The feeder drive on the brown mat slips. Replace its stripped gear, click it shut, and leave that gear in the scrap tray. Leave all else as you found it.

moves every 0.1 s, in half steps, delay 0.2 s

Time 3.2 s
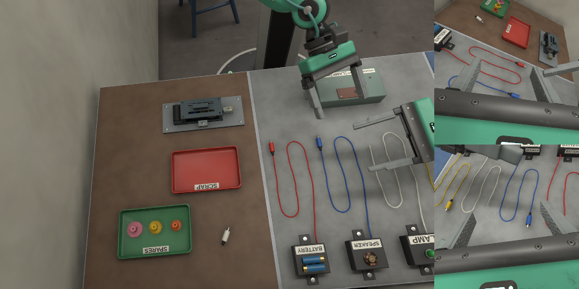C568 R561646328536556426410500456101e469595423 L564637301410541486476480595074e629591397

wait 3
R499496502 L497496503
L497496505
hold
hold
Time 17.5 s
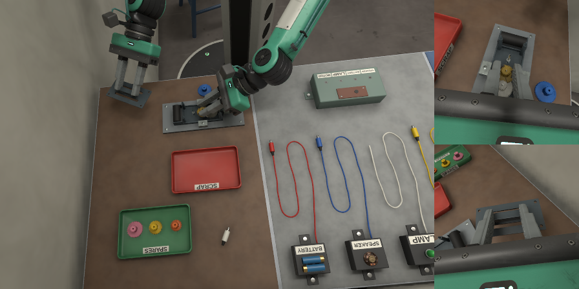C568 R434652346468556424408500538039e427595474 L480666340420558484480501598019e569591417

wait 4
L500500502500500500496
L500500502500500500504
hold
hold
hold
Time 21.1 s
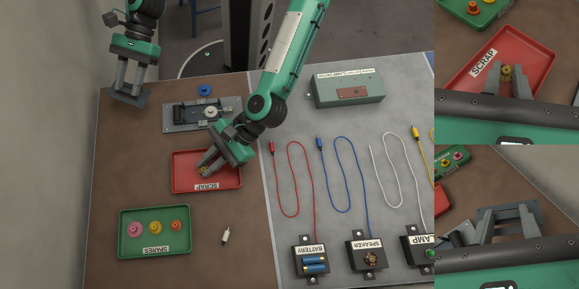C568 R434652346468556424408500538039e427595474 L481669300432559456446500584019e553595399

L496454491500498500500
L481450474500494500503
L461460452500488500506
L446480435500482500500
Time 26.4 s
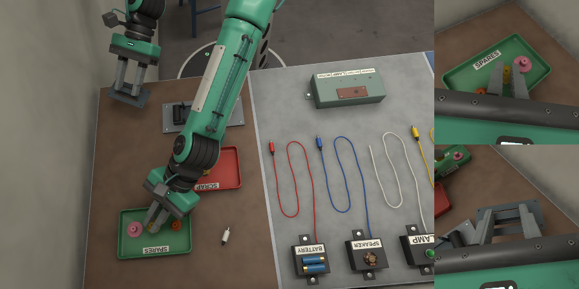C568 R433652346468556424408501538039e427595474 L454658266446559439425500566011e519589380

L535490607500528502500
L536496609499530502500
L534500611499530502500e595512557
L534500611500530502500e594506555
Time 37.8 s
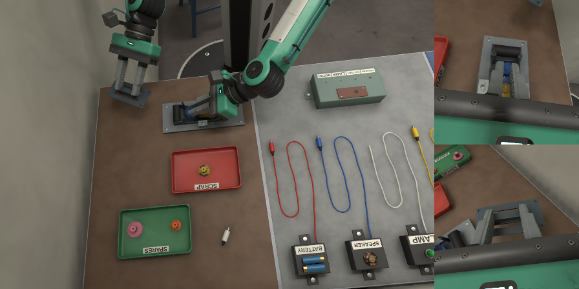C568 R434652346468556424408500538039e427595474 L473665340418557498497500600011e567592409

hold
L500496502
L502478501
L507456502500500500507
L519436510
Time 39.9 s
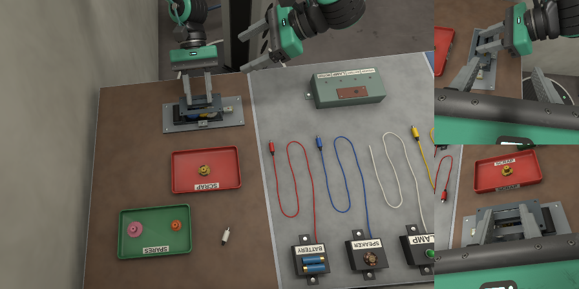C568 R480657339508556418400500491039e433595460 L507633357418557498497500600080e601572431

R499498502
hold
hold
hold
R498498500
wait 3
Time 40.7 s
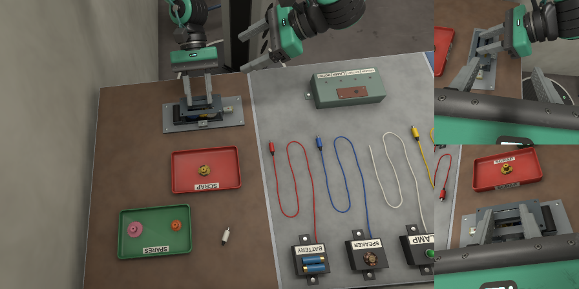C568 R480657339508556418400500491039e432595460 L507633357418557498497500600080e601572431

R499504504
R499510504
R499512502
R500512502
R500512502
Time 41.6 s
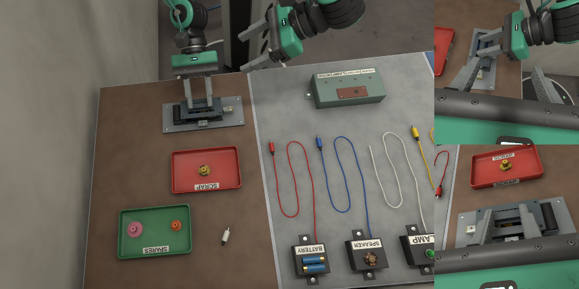C568 R480661339508555417400500491039e435595460 L507633358418557498497500600080e601572431

R499524502
hold
hold
R499516502
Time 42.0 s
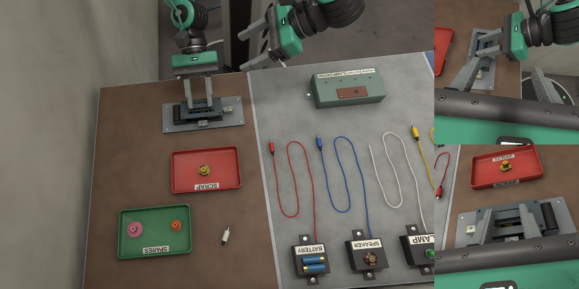C568 R480661339508554416400500491039e436595460 L506633358418557498497500600080e601572431

R499510502
R499502502
R499498502
R499496502
hold
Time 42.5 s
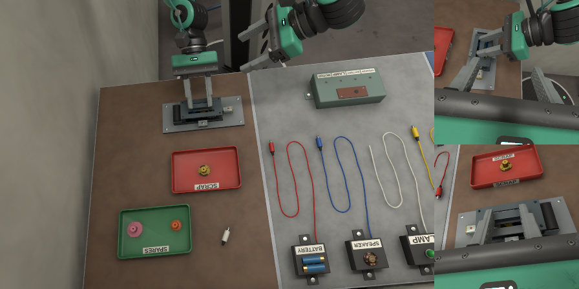C568 R480661339508555417400500491039e434595460 L507633357418557498497500600080e601572431

hold
R499498502
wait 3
R499498502500500500515
hold
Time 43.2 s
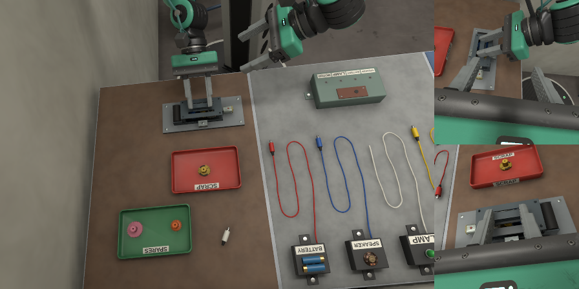C568 R480661339508556417400500491039e434595460 L507633357418557498497500600080e601572431

hold
hold
R501492504
R502474501
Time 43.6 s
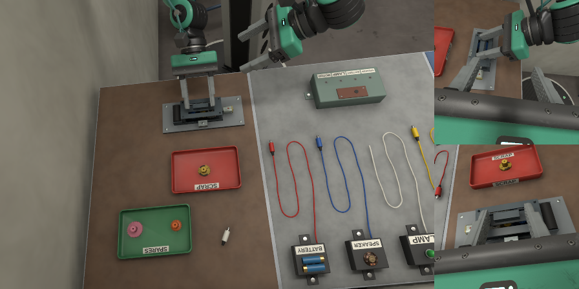C568 R479661339508556417400500491054e434595460 L506633357418557498497500600080e601572431

R503456503
R501440506
R498434515500500500520
R495436528
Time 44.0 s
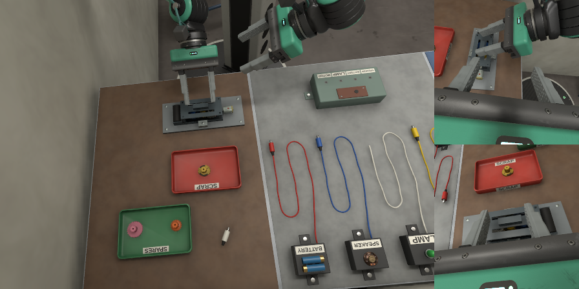C568 R480653340508556418400500491054e430595461 L507633357418557498497500600080e601572431

R492444541500500500532
R491450546
R492456543500500500508
R494468533
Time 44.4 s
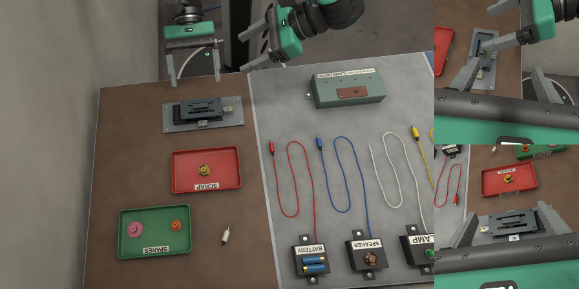C568 R479640347508556418400500491092e423594467 L506633357418557498497500600080e601572431

R495480522
hold
hold
R500498502
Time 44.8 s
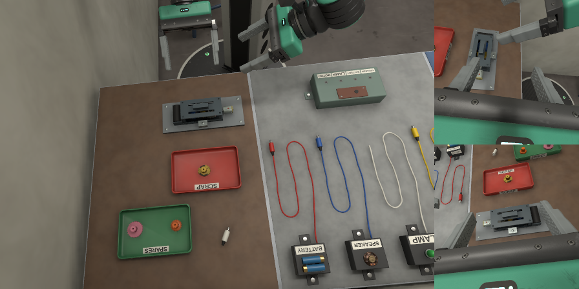C568 R478636352508557418400500491100e420594471 L506633358418557498497500600080e601572431

hold
hold
hold
hold
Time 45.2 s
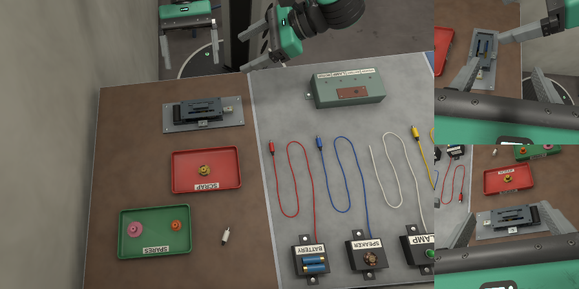C568 R478636352508557418400500491100e420594471 L507633357418557498497500600080e601572431

hold
hold
hold
hold
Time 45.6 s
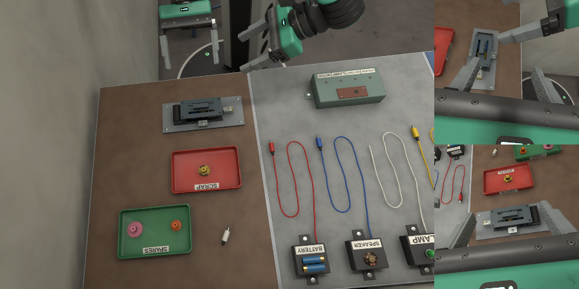C568 R478636352508557418400500491100e420594471 L506633357418557498497500600080e601572431

done
